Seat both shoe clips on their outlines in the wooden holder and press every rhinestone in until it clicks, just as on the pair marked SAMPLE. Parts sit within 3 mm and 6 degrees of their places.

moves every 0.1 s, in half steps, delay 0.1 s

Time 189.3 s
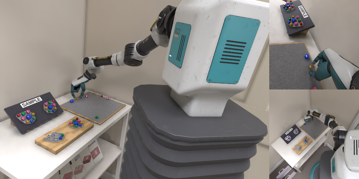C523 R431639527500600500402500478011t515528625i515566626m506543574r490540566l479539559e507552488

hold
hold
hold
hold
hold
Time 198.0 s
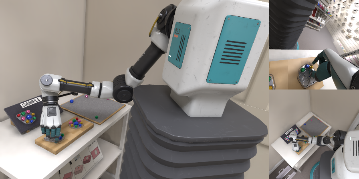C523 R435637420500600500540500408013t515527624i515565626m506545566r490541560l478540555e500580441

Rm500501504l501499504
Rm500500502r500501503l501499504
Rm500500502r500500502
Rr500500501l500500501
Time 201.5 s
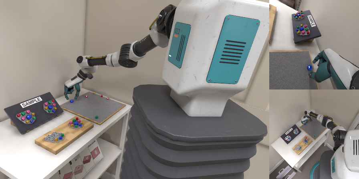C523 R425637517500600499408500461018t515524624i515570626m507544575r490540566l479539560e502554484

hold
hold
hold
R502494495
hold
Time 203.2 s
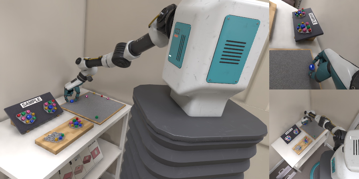C523 R424641517500600499408500461018t515524624i515570626m507544574r490540566l479539560e495553480

hold
Ri500494500
Rt500504500i501493499
Rt500504500i501493500
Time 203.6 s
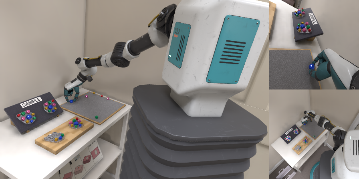C523 R424641517500600499408500461010t515529624i515565626m507544574r490540566l479539560e494552480

Rt500499500i500498499
Rt500504499i500494498m500500499l500500499
Rt501509497i501491496m500500497r500500497l501500498
Rt501513497i502489497l501500497
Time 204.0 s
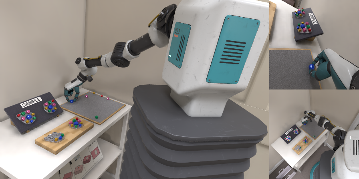C523 R424641517500600499408500461009t515529625i515562625m507544574r490540566l479539559e494552480

Rt501512497m500500497r500500497
Rt501510497i501491498m500500497r500500497l501500497
Rt500506498i500495498m500500497r500500497
Rt500504499i500496499m500500497r500500497l500500498
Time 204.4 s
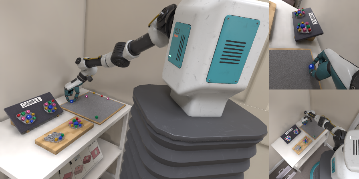C523 R424641517500600500408500461008t515530624i516561625m507544570r490540562l479539556e494552480

Rm500500497r500501498l500501499
hold
R504492494r499502499
R505484496503500501500
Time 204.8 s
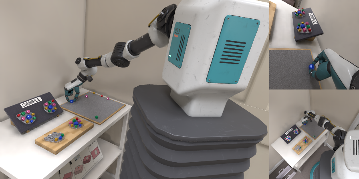C523 R424641517500600499408500461009t515529624i515562625m507544567r490541559l479540554e494552480

R504474494
R507468490t501506499l500501500
R505466487498498501500
R504464480498496501500
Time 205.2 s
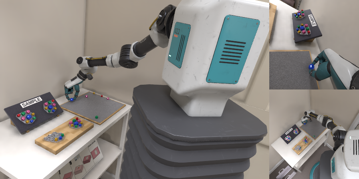C523 R425637517500600501408500461009t515530624i515562626m507544567r490542559l479540554e503554484

R504466470500494500500
R506468451500490500500
R510476430500486500500
R510484397500478500500
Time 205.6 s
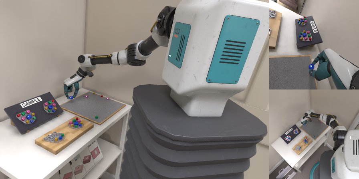C523 R425632510500600500410500456008t515530624i515562626m507544567r490542559l479541554e511552490

R513492369500472500500
R514496353498468501500
R514498348498466501500
R514498347500466500500
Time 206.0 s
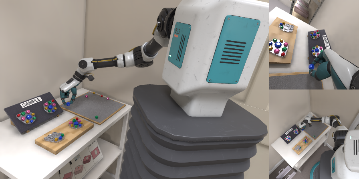C523 R428631485499600500420500440008t515530624i515562626m507544567r490542559l479541554e520553491

R514498347499466498500
R513496349499466498500
R513496351500466500500
R511496361500468500500
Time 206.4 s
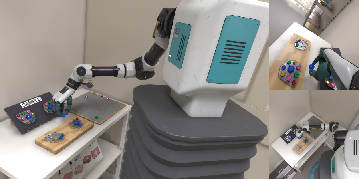C523 R431631458500600500434500424008t515530624i515562626m507544567r490542559l479541554e523565481

R511498374500472500500
R509498399500478500500
R507502424500484500500
R504508452499490498500
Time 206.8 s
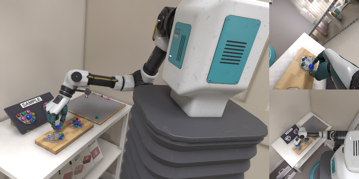C523 R433631433500600501450500413008t515530624i515562626m507544567r490542559l479541554e522578464

R503514472497494499500
R501520488
R502524495500498500500
R501516497
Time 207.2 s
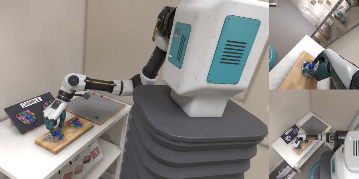C523 R434635427500600500455500411008t515530624i515562626m507544567r490542559l479541554e521581457

hold
hold
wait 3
R499500503
hold
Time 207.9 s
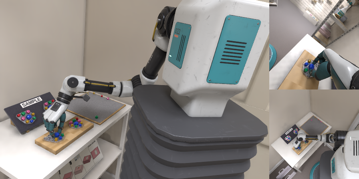C523 R434636427500600500455500411008t515530624i515562626m507544567r490542559l479541554e521582456

hold
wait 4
R499500498
R499502498
R498502496
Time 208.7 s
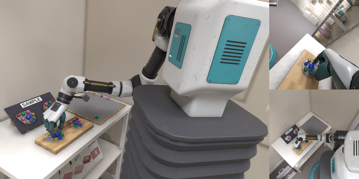C523 R433637427500600500455500411008t515530624i515562626m507544567r490542559l479541554e520582456

R500502496
R501502497
hold
Rt500507498i501494498
Rt500508498i501493498m500500499l500500499
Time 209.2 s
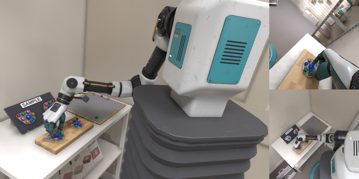C523 R433637427500600500455500411009t515530624i515562626m507544567r490542559l479541554e520582455

Rt500509498i501492498m500500498r500501498l500500498
Rt501510497i502491497m500500497l500501498
Rt501511497i502489497m500501498r500501498l500501498
Rm500501498
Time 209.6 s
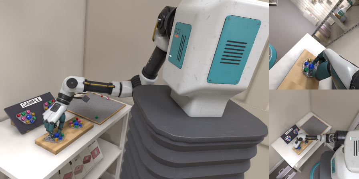C523 R433637427500600500455500411008t515530624i515562626m507544565r490543558l478541552e520582455

Rr500500499
hold
hold
R502502499500500500500
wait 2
Rt501508498i501492498
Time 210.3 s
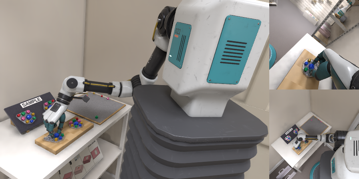C523 R433637427500600500455500411008t515531624i516562626m507545563r490543556l478542551e520582455

Rt500503499i500497499
Rt500499500i500501500
Rt500497500i500503500
Rt500494500i500505500
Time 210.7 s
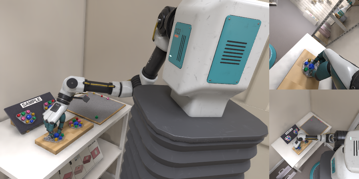C523 R433637427500600500455500411009t515530624i515564626m507545563r490543556l478542551e520582455

Rt500491501i500508500m500498503r500499502l501498502
Rt500490501i499505500m500499506r500498506l500499503
Rt501491501i500502500r500500505l501498506
R501498497t500499500m499500506r500499503
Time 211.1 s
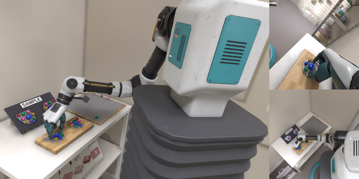C523 R433638427500600500455500411020t515522625i515571626m507544567r490541560l478540554e520582455

Rm499500506r500500502l500500503
Rm500500502r500500502l500500502
Rt500501500m500500502r500500502
Rt500501500m500500502r500500502
Rt500501500m500500502l501500501
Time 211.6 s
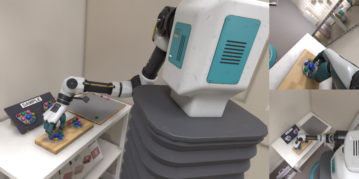C523 R433638427500600500455500411020t515522624i515571626m506544572r490541563l478539558e520582455

R501486497t500505500i500495500r500499502
R501468497t500505500
R502460505500504500500t500501500i500497500
R504468518500512500500t500506499i500493498m500500499r500500499l500500499
R506480537500524500500t500502500i500499500m500500501r500500501l500500501
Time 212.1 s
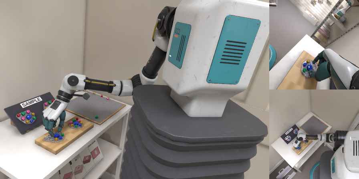C523 R433633427500600500455500411013t515527624i516566626m506544574r490540566l479539559e521581457

R510490559500538500500r500500501
R514496584500552500500m500500501r500500501l500500501
R519498604500566500500
R520496616500574500500
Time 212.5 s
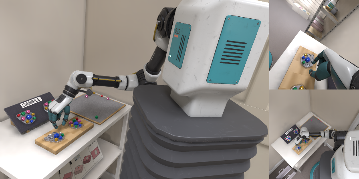C523 R434631436500600500438500421011t515529624i516565626m506543575r490540567l479539560e527576469

R521498622500578500500
R520498625501580502500
R520498625501580502500
R518498621503578501500
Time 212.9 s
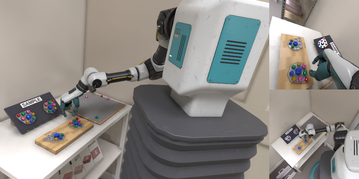C523 R439631463500600499405500468011t515529624i516565626m506543575r490540567l479539560e538563486

R518498621502578499500
R520500625502580499500
R519498628502580499500
R520498631502582499500
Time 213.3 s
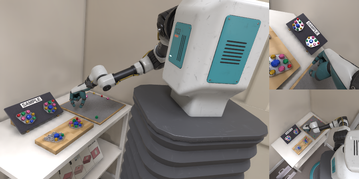C523 R442631484500600499401500514011t515529624i516565626m506543575r490540567l479539560e540552494

R520498631503584501500
R520498631503584501500
R520498631502584499500
R520496631502584499500
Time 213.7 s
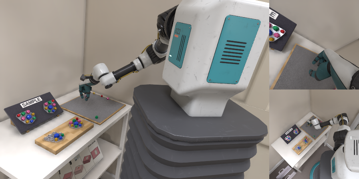C523 R446631513499600499428500569011t515529624i516565626m506543575r490540567l479539560e537547497

R522496631502584499500
R522498624502580499500
R519498610501572497500
R517500587501558497500
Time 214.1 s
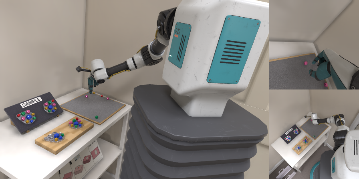C523 R449631540499600500476500597011t515529624i516565626m506543575r490540567l479539560e529552494

R513506558501542497500
R510512533501526497500
R508518518499518498500
R507522510500512500500
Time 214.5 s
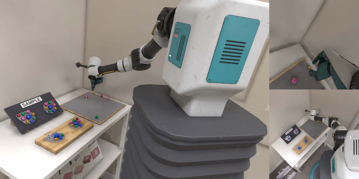C523 R451632554499600500507500600011t515529624i516565626m506543575r490540567l479539560e516557487

R502520505
R502516499502504499500
hold
hold
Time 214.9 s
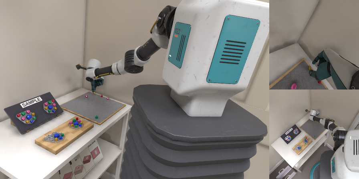C523 R452637557499600500512500599011t515529624i516565626m506543575r490540567l479539560e508560482

hold
hold
hold
R505494496
R506492493
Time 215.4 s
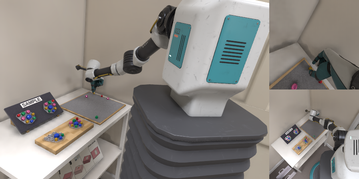C523 R452637557500600500513500599011t515529624i516565626m506543575r490540567l479539560e508560481

hold
hold
hold
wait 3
R503506497
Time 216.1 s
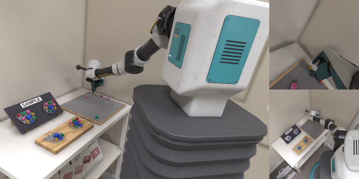C523 R452637556500600500513500599011t515529624i516565626m506543575r490540567l479539560e509560482

R502516495
R501518493
R502510495500498500500
R502504495
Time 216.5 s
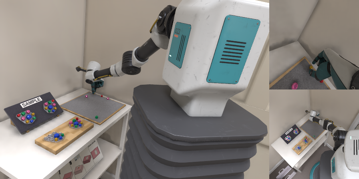C523 R452640556500600500513500599011t515529624i516565626m506543575r490540567l479539560e506561480

hold
hold
hold
R505494496t500503499i500496499m500500499r500500499l500500499
Rt500507498i500492498m500500498r500500498l500500498
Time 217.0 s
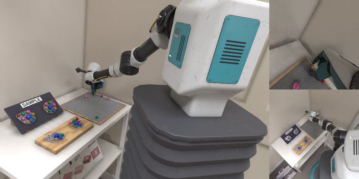C523 R452641556500600500512500599011t515529624i516565626m506543575r490540567l479539560e504561478

Rt500502499i500497499m500500499r500500499l501500500
Rt500504499i500496499m500500499r500500499l501500499
Rt501505499i501495499m500500497r500500497l501500497
Rt501506499i501494498l500500497
